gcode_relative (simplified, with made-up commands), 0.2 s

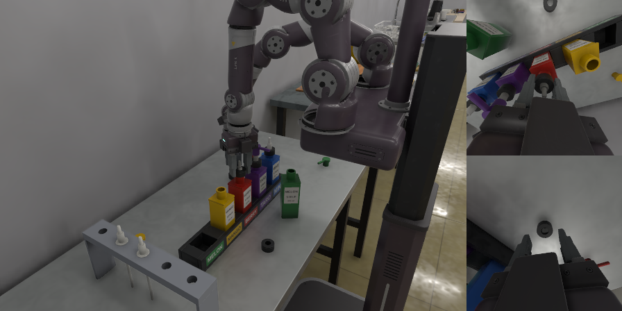R 461 0 56, 0 0 -100, 87 -50 0, 56. L 301 199 181, 1 1 -100, 54 84 1, 37. Base. Camera -181 928 688, 50 -73 -46, -83 -56 -3

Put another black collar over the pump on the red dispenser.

T1 G91 G1 X-0.3 Y-0.2 Z0.2
T2 G91 G1 X-0.1 Y0.6 Z-1.6 A0.2 B0.1 C-11.0 S0.0
